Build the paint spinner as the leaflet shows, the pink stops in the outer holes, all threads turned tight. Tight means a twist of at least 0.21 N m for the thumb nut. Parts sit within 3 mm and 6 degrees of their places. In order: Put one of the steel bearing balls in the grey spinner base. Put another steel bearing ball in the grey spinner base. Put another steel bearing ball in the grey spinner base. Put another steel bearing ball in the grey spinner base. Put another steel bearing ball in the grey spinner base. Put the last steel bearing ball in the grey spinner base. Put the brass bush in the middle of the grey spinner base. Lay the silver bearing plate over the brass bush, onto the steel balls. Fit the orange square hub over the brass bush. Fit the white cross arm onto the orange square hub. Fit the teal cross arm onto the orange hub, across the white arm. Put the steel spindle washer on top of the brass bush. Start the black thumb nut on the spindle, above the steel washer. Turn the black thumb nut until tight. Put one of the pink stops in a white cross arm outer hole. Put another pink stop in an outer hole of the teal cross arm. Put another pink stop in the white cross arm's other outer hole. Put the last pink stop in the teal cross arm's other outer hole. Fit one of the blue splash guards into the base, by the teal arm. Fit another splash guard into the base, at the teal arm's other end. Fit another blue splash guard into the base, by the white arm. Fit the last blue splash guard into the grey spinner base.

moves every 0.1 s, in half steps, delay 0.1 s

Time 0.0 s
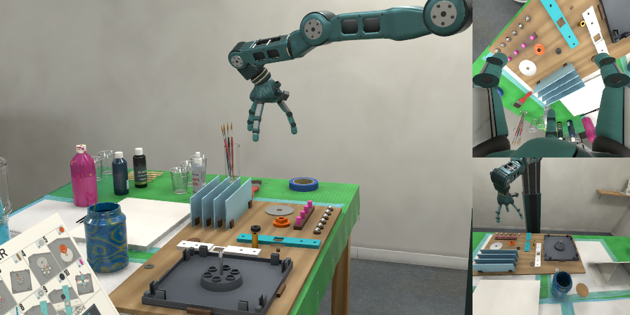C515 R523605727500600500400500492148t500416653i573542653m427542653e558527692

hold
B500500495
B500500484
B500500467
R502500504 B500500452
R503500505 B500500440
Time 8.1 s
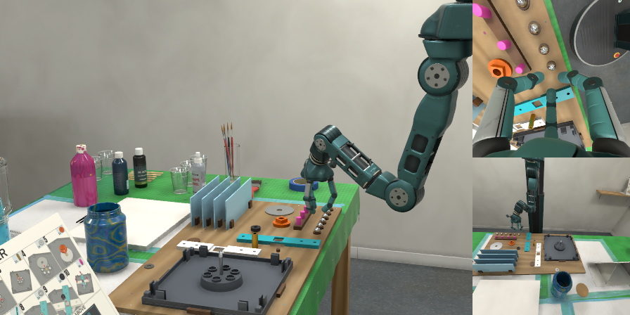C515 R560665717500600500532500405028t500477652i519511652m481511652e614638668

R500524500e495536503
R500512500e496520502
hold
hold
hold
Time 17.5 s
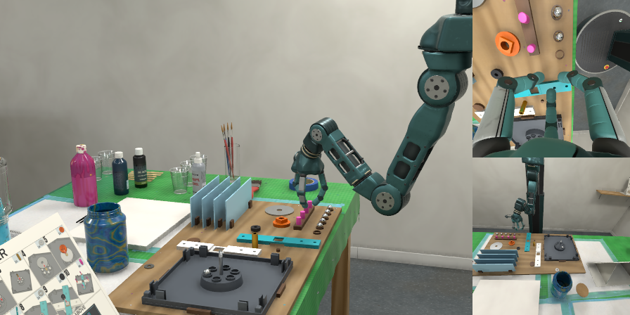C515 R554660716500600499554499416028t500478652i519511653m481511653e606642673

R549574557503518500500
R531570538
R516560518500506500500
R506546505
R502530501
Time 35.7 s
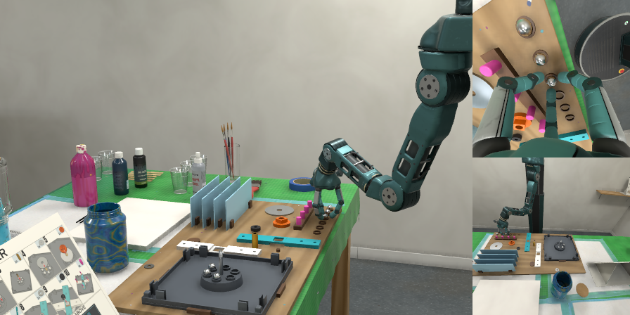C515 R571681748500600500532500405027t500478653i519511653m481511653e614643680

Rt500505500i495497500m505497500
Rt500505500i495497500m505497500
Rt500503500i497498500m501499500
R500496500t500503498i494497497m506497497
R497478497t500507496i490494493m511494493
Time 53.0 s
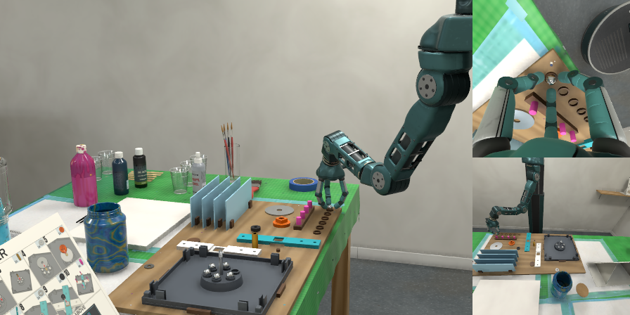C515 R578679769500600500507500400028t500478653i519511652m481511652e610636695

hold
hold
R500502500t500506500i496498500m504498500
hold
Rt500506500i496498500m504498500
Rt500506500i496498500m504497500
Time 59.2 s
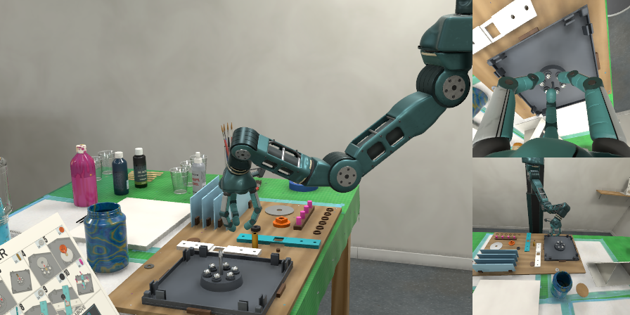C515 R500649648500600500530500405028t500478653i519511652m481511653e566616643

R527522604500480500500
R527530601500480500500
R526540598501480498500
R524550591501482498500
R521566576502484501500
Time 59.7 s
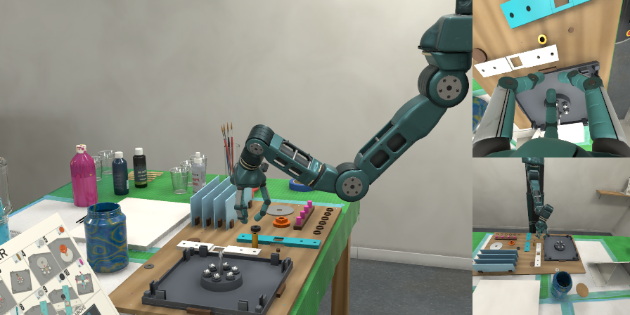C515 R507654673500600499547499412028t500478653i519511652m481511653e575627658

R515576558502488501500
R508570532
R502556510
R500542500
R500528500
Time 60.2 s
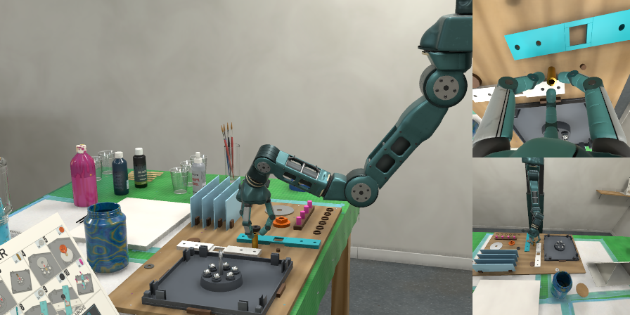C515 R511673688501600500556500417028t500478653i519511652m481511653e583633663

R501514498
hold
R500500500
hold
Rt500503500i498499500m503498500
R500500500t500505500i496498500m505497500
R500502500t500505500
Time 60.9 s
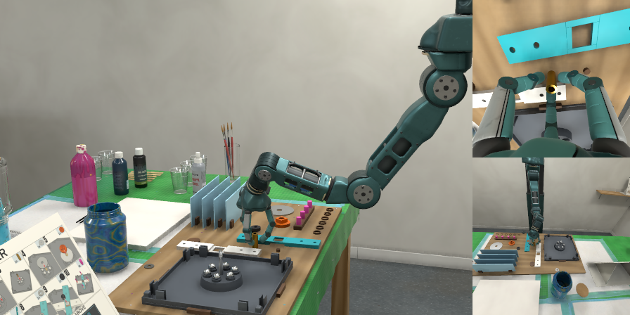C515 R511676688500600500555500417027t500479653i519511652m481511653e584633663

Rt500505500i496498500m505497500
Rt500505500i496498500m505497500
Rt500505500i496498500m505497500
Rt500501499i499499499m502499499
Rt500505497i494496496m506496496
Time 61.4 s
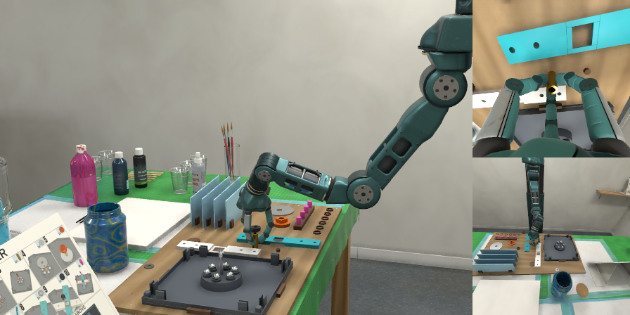C515 R511677688500600500555500417014t500485653i514508653m487508653e584633663

R500496500t500509495i489493493m511494493
R500478497500498500500t500511494i486492492m514492491
R496456492499496502500
R487436472500490500500t500510495m513493493
R479424450500484500500
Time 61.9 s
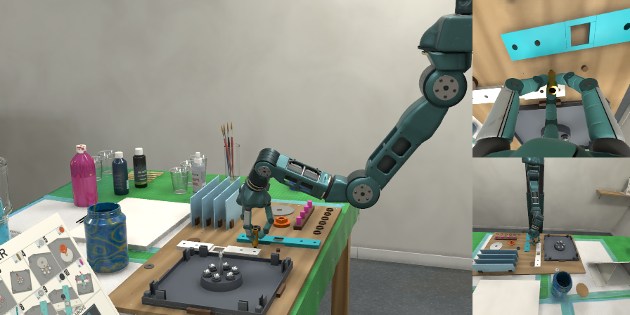C515 R511674688500600500556500417012t500487652i514508652m488507652e584633663

R471426431500478500500
R469436421500474500500t500509496
R465444413498472499500
R465450410498472499500
R463456409500470500500
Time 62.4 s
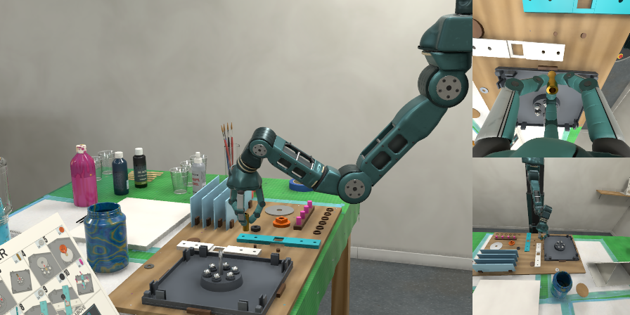C515 R503654669500600500572500431012t500487652i514508652m488507652e575627656

R463462406500470500500
R461470405500470500500
R461478402500468500500
R461494405499468502500
R465510413499472502500
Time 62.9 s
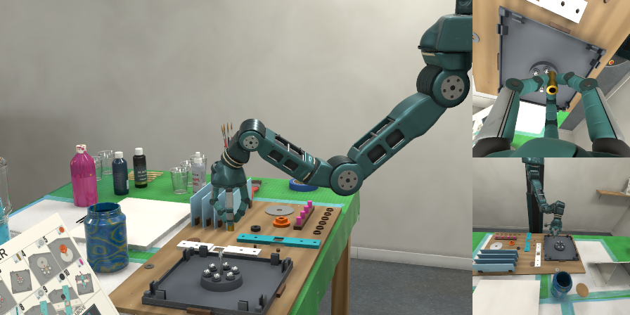C515 R493645644500600501589500454012t500487652i514508652m488507652e567617645

R476524440499480502500
R488532467499490502500
R495524491499496502500
hold
hold
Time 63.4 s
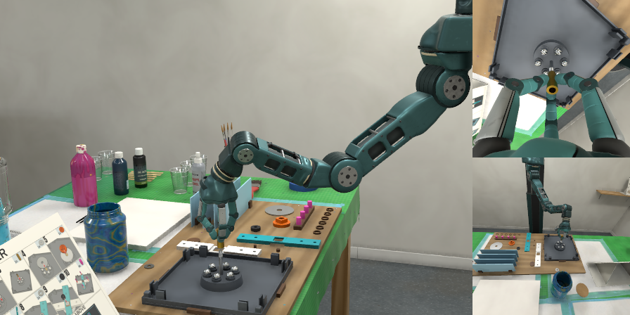C515 R488651630500600500595500468012t500487652i514508652m488507652e565614639

hold
Rm513494493
R500500500m513494493
R500502500m513494493
R500506500m513494493
R500510500m513494493
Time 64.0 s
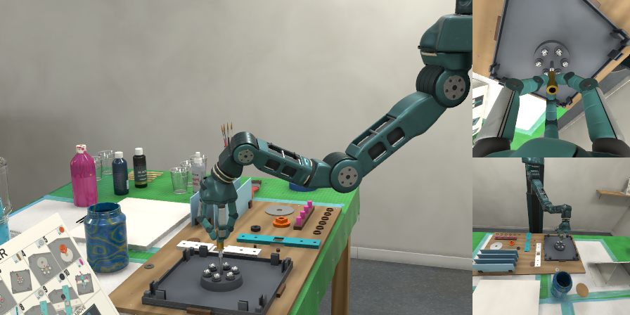C515 R487651630499600500595501468012t500487652i514508652m488507652e565614639

R500510500m513494493
R500510500i486492492m513494493
R500512500m513494493
R502512501m513494493
R502510501m513495493
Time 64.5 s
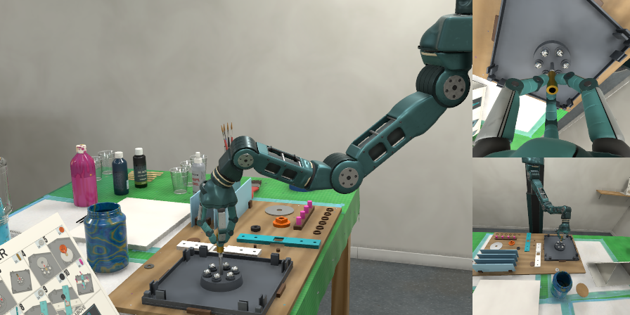C515 R487654630500600500595500468012t500487652i514508652m488507652e566615639

R500510500m513495493
R500510500m513495493
R500510500m513495493
R500510500m513495493
R500510500m513495493
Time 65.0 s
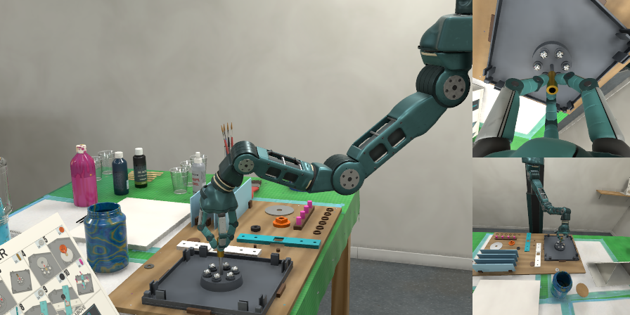C515 R487657630500600500595500468012t500487652i514508652m488507652e567616640

R500510500m513495493
R500510500m513495493
R500512500m513495493
R500512500m513495493
R500510500m513495493
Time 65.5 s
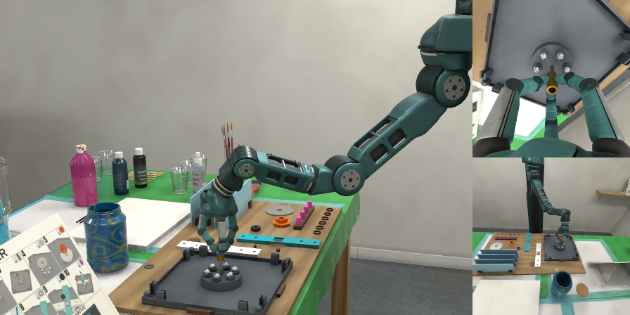C515 R487660630499600500595501468012t500487652i514508652m488507652e567616640

R502510501m513495493
R502510501m513495493
R500512500m513495493
R500512500m513495493
R500510500m513495493
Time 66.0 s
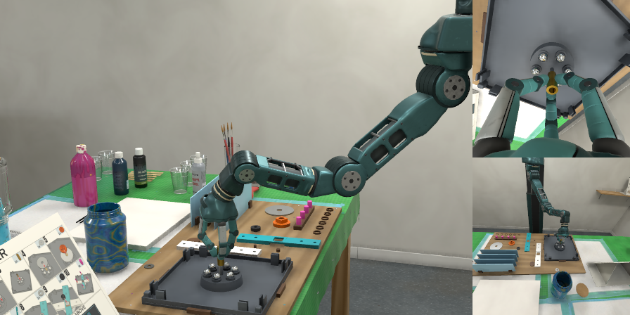C515 R487663630499600500595501468012t500487652i514508652m488507652e568617640

R500510500i486491492m513495493
R500510500i486491492m513495493
R500510500i486491492m513495493
R500510500t501509495i486491492m513495493
R500512500t501509495i486491492m513495493
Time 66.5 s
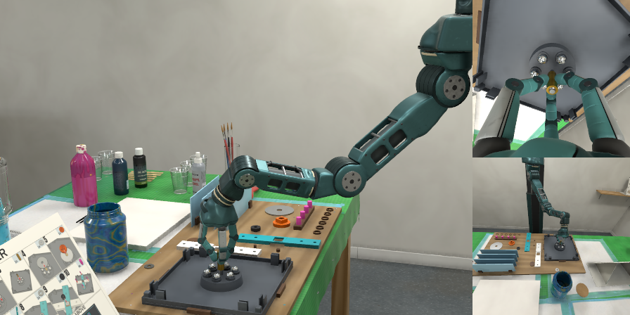C515 R487666630500600500595500468012t500487652i514508652m488507652e568617640

R500512500i486491492m513495493
R500510500t501509496i486491492m513496493
R500508500t501509496i486491492m513496493
R500506500t501509496i486491492m513496493
Rt501509496i486491492m513496493
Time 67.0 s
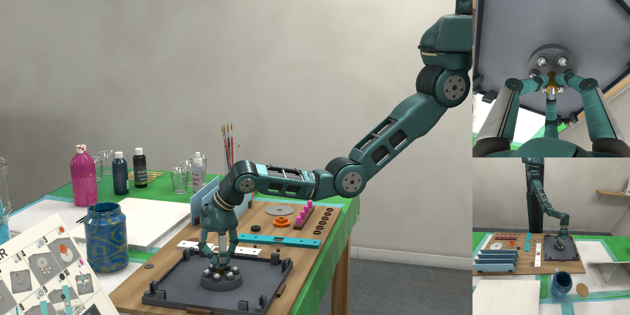C515 R487669630500600500595500468012t500487652i514508652m488507652e568618640

Ri486491492m513496493
Rt501509496i486491492m513496494
Rt501507496i489493494m510497495
Rt500502499i496498498m503499498
R500500500t500499500i501500500m499500500
Rt500499500i501501500
Rt500498500i502501500m499501500
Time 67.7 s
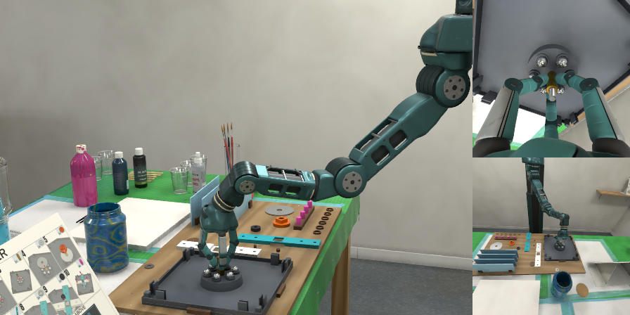C515 R487669630499600500595501468015t500485652i515509652m487507652e568618640

Rt500498500i502501500m498501500
R500496500t500494500i505503500m494503500
R500476500t500488500i510506500m490506500
R502452501t500484500i514508500m486508500
R502424507t500482500i516509500m484509500
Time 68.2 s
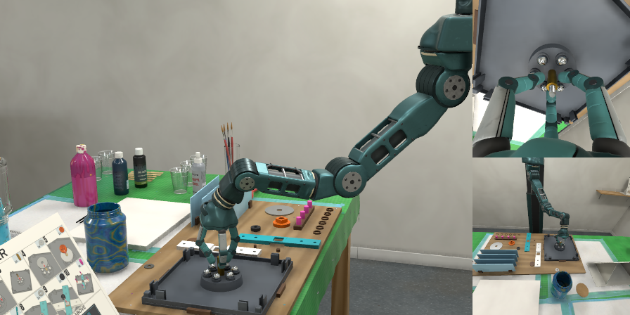C515 R487666630499600500595501468031t500476652i522513652m480511652e568617640

R505412517501502498500t500482500i517510500m483510500
R515420545501508498500t500482500i517510500m483510500
R525438577498514499500t500482500i517510500m483510500
R532460598498516499500t500482500i516509500m483510500
R536478606501516498500t500486500m487507500
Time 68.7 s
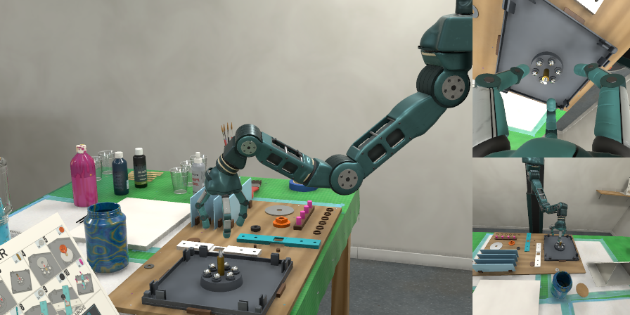C515 R490648639499600500593501463082t500451652i544525652m458524652e567617644

R537490607501516498500t500492500
R537496607501518498500
R536502608501518498500
R536506608500518500500
R536508608500518500500
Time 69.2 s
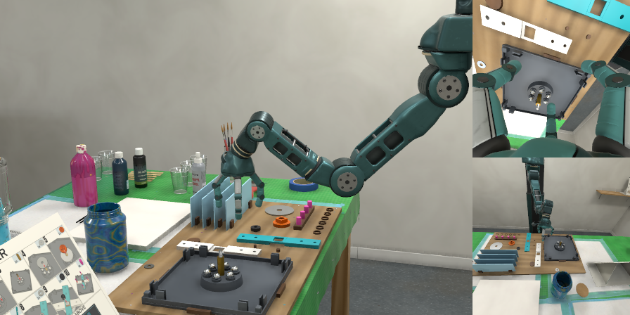C515 R501645671500600500585500448109t500437653i554531652m446531652e571623657

R536508606500518500500
R536512606501516498500
R536514606501516498500
R534516607500518500500
R536518608500518500500
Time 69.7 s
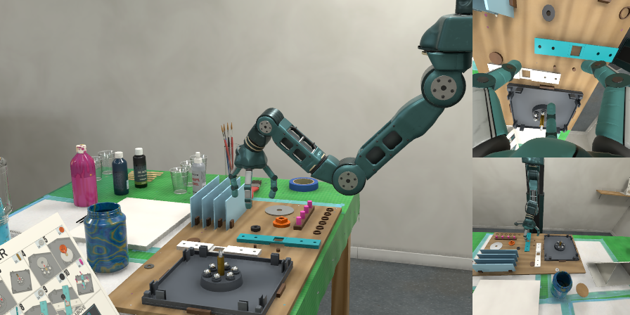C515 R510648699500600500576500435109t500437653i554531652m446531652e576626671

R537518607501516498500
R536520606501516498500
R534522604502518501500
R534522604502518501500
R537522604500518500500
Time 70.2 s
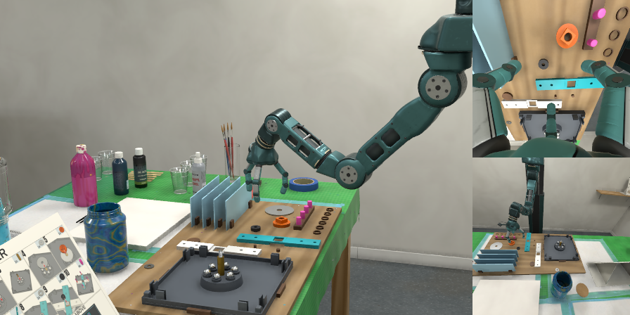C515 R520654728500600500564500423109t500437653i554531652m446531652e582626683

R537524604500516500500
R536528606502516501500
R533530603503516500500
R532532600503516500500
R531536592502516501500
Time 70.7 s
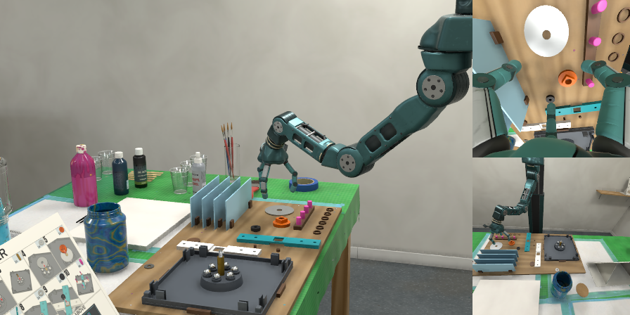C515 R529661756500600500552499414109t500437653i554531652m446531652e585622697

R525534571502512501500
R516528547502508501500
R507516521
hold
R498500499
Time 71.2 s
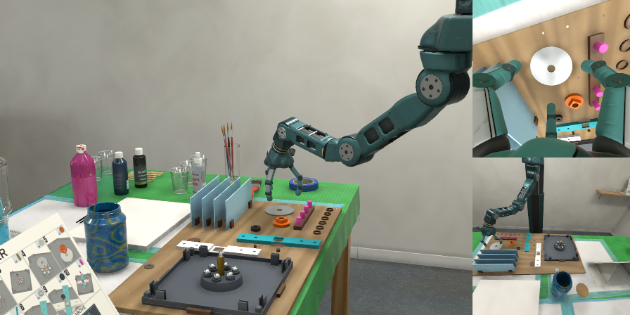C515 R534668770500600500545500411109t500437653i554531652m446531652e587616705

hold
R500502500
R500514500
R500530500
R501546498
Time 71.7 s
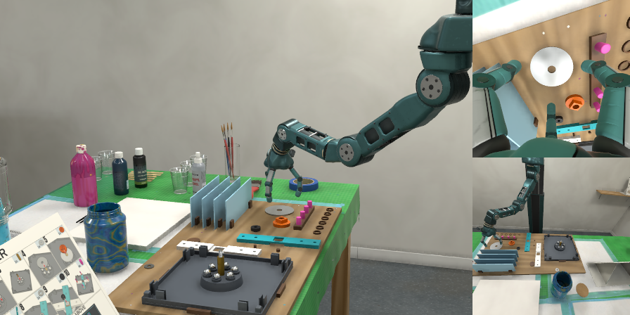C515 R534670769500600500545500411109t500437653i554531652m446531652e587616705

R501554498
R500548500
R500534500
R498516499
hold
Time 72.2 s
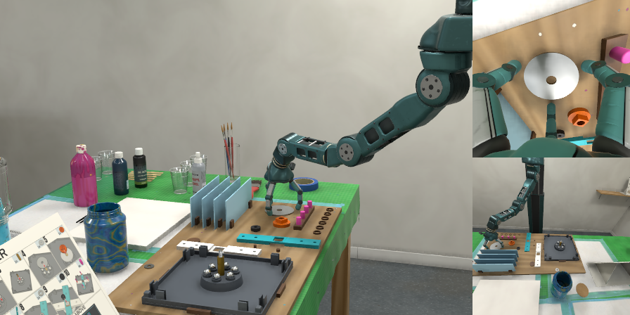C515 R534681769500600500545500411109t500437653i554531652m446531652e587616705

R500500500
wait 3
Rt500507500i495497500m504497500
hold
Ri495497500m504497500
Ri495497500m505497500
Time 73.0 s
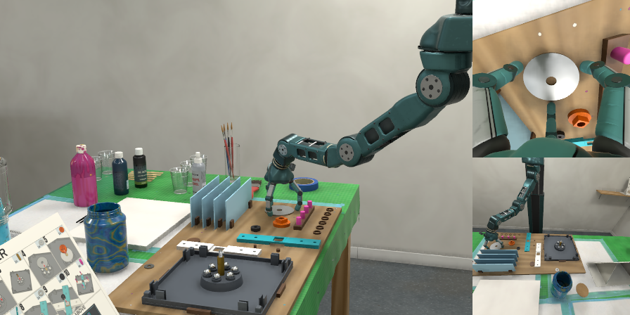C515 R534682769500600500545500411101t500442653i551530652m448530652e587616705

Ri495497500
Ri495497500m504497500
Rt500502500i495497500m504497500
Rt500504500i500500501m504497500
Rt500504500i501500500m501500500
Rt500505500m499500500
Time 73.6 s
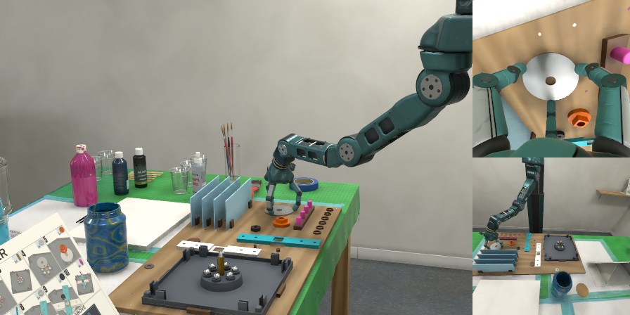C515 R534681769500600500545500411089t500446653i546526653m455526652e587616705

Rt500505500i491495499m507496500
Rm508495499
Rt500505499i491495499m510495499
Rt500507499i491495499m510494499
Rt500507499i490494499m510494499
Ri489493499m512493499
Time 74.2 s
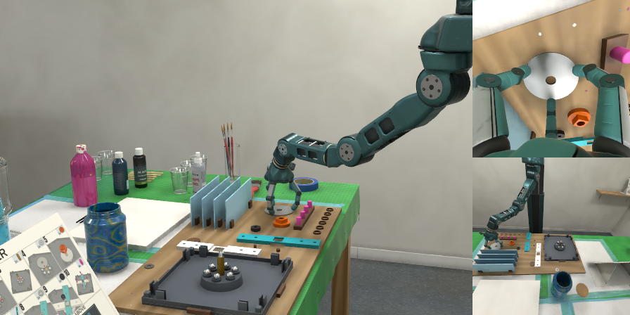C515 R534681769500600500545500411078t500454652i541524652m458524652e587616705

Rt500506499i487493498m513493498
Rt500507499i486492498m514492498
Rt500508499i485491497m515491497
Rt500509499i484491497m516490497
Rt500510498i482490496m518490496
Rt500511498i481489496m519489496
Rt500512498i480489496m520488496
Rt500513498i479488495m521488495
Rt500514497i478487494m522487494
Rt500515497i477486494m524486494
R500502500i475486493m525486493
Rt500517497i474485493m526485493
R500500500t500518496i473485492m527484492
R500496500t500519496i472484492m528484492
R500492500t500520495i471483491m529483491
R498482496i470483490m530483490
R496472489t500522494i469482489m531482489
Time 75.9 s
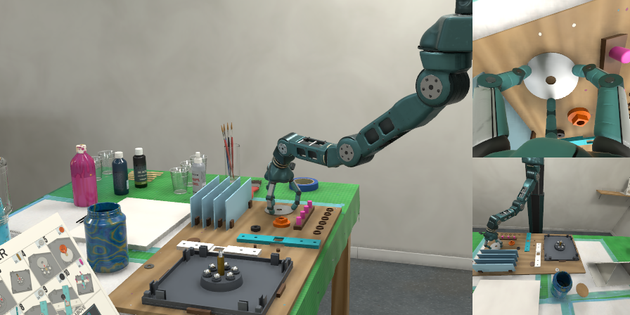C515 R534680769500600500545500411078t500454652i541524652m459524653e587616705

R491458472i468481489m532481489
R482438449t500523494i467481488m533481488
R475430429498498499500t500524493i466480487m534480487
R471434412
R468444405500498500500
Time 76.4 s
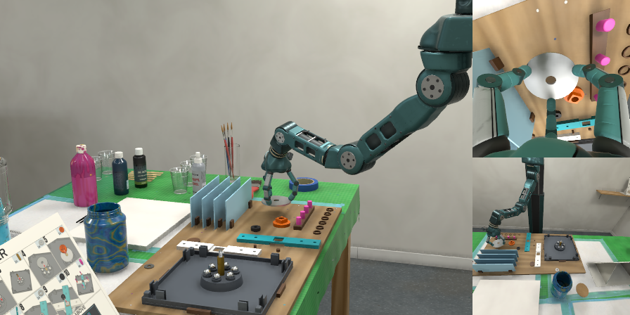C515 R531668759499600500545500411078t500454652i541524652m459524653e586621699

R467452401500496500500
R467458401
R465462400498498499500
R465466397498498499500
R466468396498496499500
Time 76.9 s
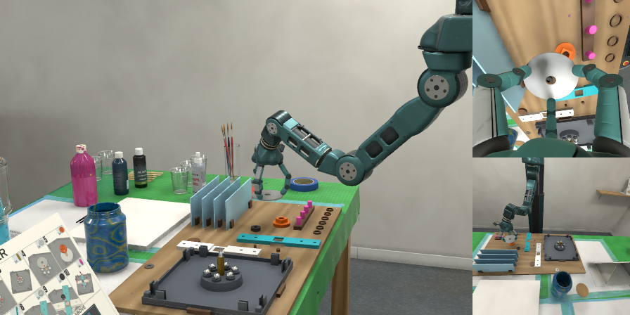C515 R522655733499600500547501412078t500454652i541524652m459524653e582625686

R465470397
R463474396500498500500
R463476396500498500500
R464478394498496499500
R464480394
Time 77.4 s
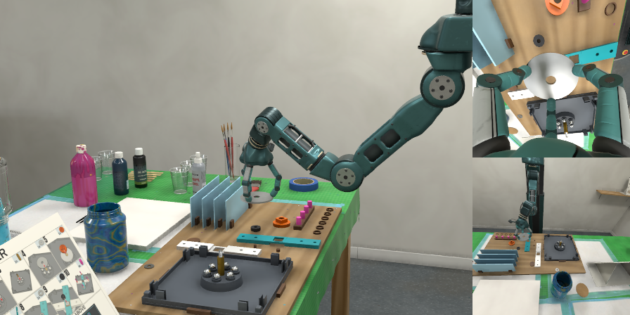C515 R514648708500600501549501413078t500454652i541524652m459524653e575625673

R466484396500498500500
R464486394500496500500
R466488393
R464492394
R464496394497496500500
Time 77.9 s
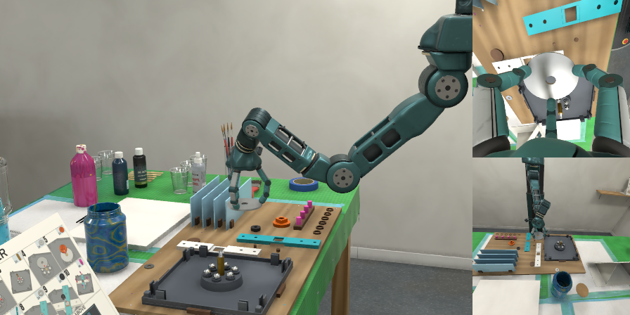C515 R503644677500600501552500415078t500454652i541524652m459524653e569620659

R463498393
R464502394500496500500
R464510394
R464520394
R468534402499498502500
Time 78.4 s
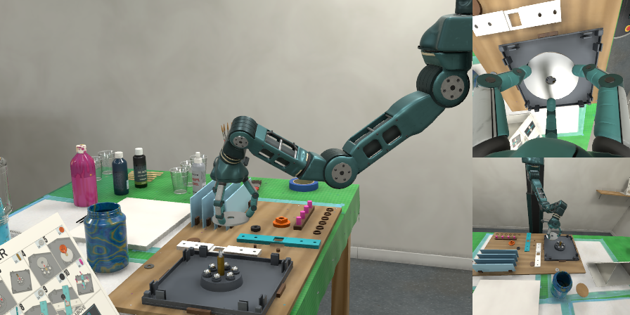C515 R494644649501600500554500416078t500454652i541524652m459524653e563612644

R472552416499496502500
R481560441
R491556472
R498540493
hold
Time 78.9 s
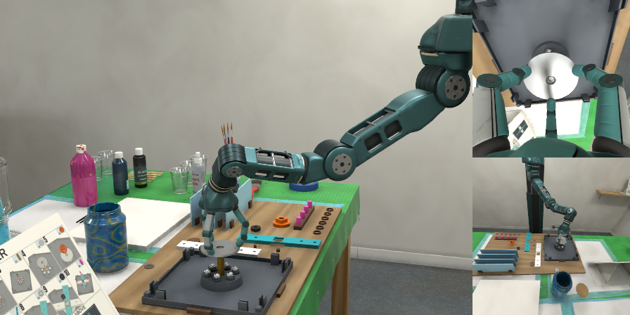C515 R488656630501600500556500417078t500454652i541524652m459524653e560604634

R499502502
hold
hold
R502500501
hold
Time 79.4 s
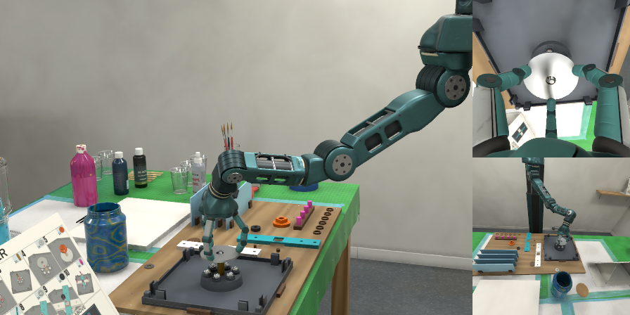C515 R487660630500600500556500417078t500454652i541524652m459524653e560605634

R502502501
R502506501
R503510500
R500510500
R500510500
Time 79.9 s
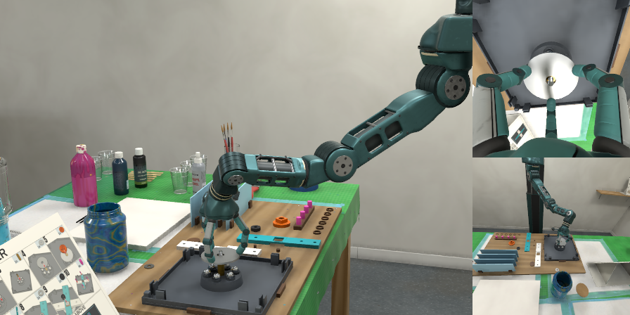C515 R488661630500600500556500417078t500454652i541524652m459524653e561605634

R500508500
R502510501
R500510500
R500512500
R500510500
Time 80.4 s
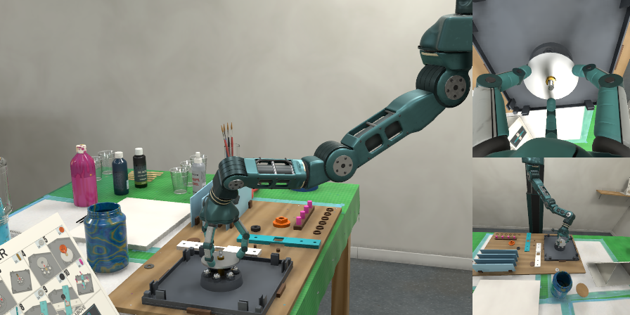C515 R488664630500600500556500417078t500454652i541524652m459524653e561605634

R500510500
R500510500
R500510500
R500510500
R500510500
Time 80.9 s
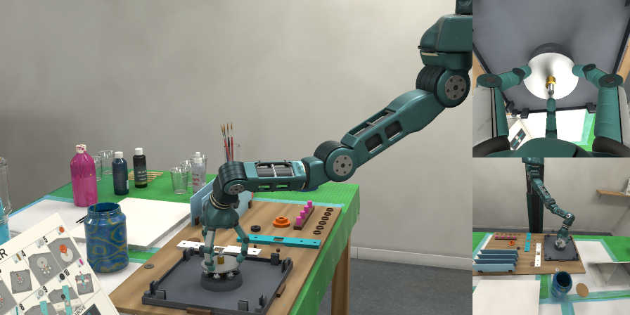C515 R488667630500600500556500417078t500454652i541524652m459524653e561605634

R500508500
R500506500
hold
R500500500
hold
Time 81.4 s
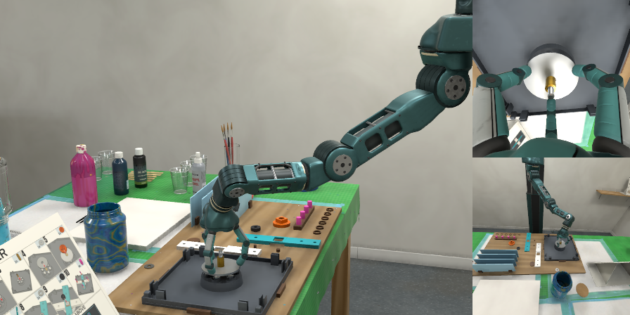C515 R488669630500600500556500417078t500454652i541524652m459524652e561605634

hold
R500502500t500522495i468482489m532482489
Rt500510498i482490496m518490496
Rt500497501i499500500m501500500
Rt500492501i506503500m494503500
Rt500490500i507504500m493504500
